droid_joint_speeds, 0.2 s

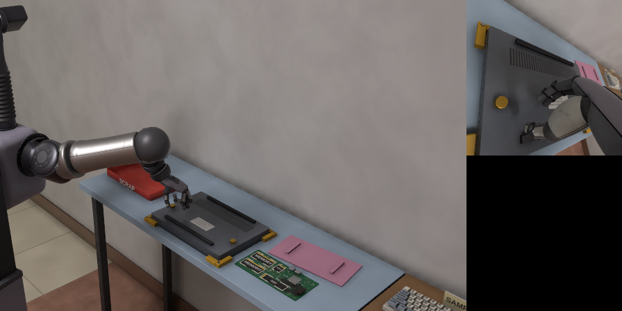R joints 143 66 16 128 58 74 -59, 408 -306 66, -3 6 -100, 52 -85 -7, 37, tips 12 15 105, 20 63 106, 5 64 105, -8 34 55. Torso joints 742. Base. Camera -874 -1254 991, 78 45 -43, 51 -86 3

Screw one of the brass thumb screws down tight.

[0.45, 0.25, -0.48, 0.10, -0.50, -0.75, -1.20, 0.55, 0.000, 0.000, 0.000, 0.000, 0.000, 0.000, 0.000, 0.000, 0.000, 0.000, 0.000, 0.000, 0.000, 0.000, 0.000, 0.00]
